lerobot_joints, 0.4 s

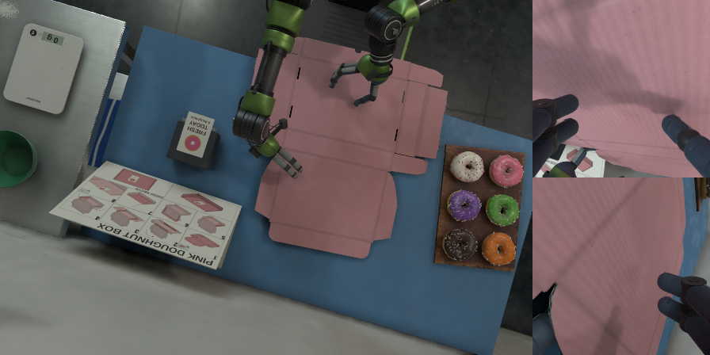R joints 2 31 53 11 -79 -69, 699 -117 49, 33 72 -61, 25 56 79, 63, tips 0 -41 145, 12 39 146, -12 39 146. L joints -44 -11 106 -41 -80 -48, 448 -16 51, 51 -38 -77, 36 91 -21, 72, tips 0 44 145, 12 -45 147, -12 -45 147. Torso joints 679. Base. Camera 793 -157 1377, -3 -1 -100, -28 96 0
{"right_j1.pos": 1.6, "right_j2.pos": 31.0, "right_j3.pos": 52.8, "right_j4.pos": 11.2, "right_j5.pos": -78.9, "right_j6.pos": -68.7, "right_grip.pos": 50, "right_thumb_x.pos": 0.0, "right_thumb_y.pos": -41.1, "right_thumb_z.pos": 144.7, "right_index_x.pos": 11.5, "right_index_y.pos": 39.2, "right_index_z.pos": 146.4, "right_middle_x.pos": -11.5, "right_middle_y.pos": 39.2, "right_middle_z.pos": 146.4, "left_j1.pos": -43.5, "left_j2.pos": -10.5, "left_j3.pos": 105.9, "left_j4.pos": -40.5, "left_j5.pos": -79.6, "left_j6.pos": -48.3, "left_grip.pos": 57, "left_thumb_x.pos": 0.0, "left_thumb_y.pos": 44.5, "left_thumb_z.pos": 145.4, "left_index_x.pos": 11.5, "left_index_y.pos": -44.8, "left_index_z.pos": 146.7, "left_middle_x.pos": -11.5, "left_middle_y.pos": -44.8, "left_middle_z.pos": 146.7, "t1.pos": 678.6, "forward.pos": 0.0, "left.pos": 0.0, "turn_left.pos": 0.0}

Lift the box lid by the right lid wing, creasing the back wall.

{"right_j1.pos": 1.6, "right_j2.pos": 31.0, "right_j3.pos": 52.8, "right_j4.pos": 11.2, "right_j5.pos": -78.9, "right_j6.pos": -68.7, "right_grip.pos": 50, "right_thumb_x.pos": 0.0, "right_thumb_y.pos": -41.1, "right_thumb_z.pos": 145.8, "right_index_x.pos": 11.5, "right_index_y.pos": 39.3, "right_index_z.pos": 146.4, "right_middle_x.pos": -11.5, "right_middle_y.pos": 39.3, "right_middle_z.pos": 146.4, "left_j1.pos": -41.3, "left_j2.pos": -12.1, "left_j3.pos": 102.4, "left_j4.pos": -45.5, "left_j5.pos": -70.0, "left_j6.pos": -33.4, "left_grip.pos": 43, "left_thumb_x.pos": 0.0, "left_thumb_y.pos": 37.2, "left_thumb_z.pos": 145.4, "left_index_x.pos": 11.5, "left_index_y.pos": -38.1, "left_index_z.pos": 146.7, "left_middle_x.pos": -11.5, "left_middle_y.pos": -38.1, "left_middle_z.pos": 146.7, "t1.pos": 678.6, "forward.pos": 0.2, "left.pos": 0.2, "turn_left.pos": 0.0}
